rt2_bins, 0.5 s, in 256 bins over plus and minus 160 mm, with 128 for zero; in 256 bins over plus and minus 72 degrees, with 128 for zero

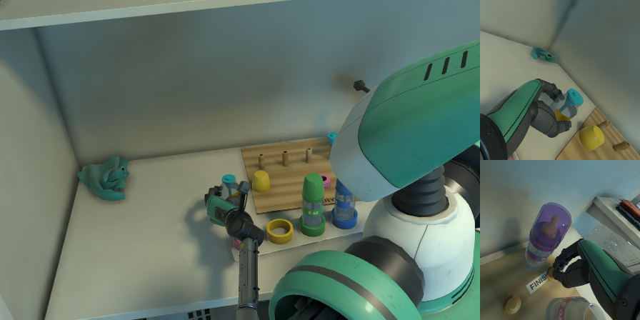R 388 -688 64, 15 -4 -99, -20 -98 1, 3, tips 16 37 124, 24 53 124, 7 57 126, -10 40 63, -21 39 57. L 589 -162 70, 40 -86 -33, -91 -42 0, 45, tips 16 -15 124, 24 -74 125, 7 -76 125, -10 -43 56, -22 -42 51. Base. Camera -126 545 883, 56 -60 -57, -76 -65 -6

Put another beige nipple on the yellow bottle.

0 131 157 207 127 128 140 255 128 130 128 128 128 128 128 127 128 128 129 126 128 129 127 128 128 128 128 128 128 175 128 128 128 128 128 128 128 128 128 128 128 128 128 128 128 128 128 128
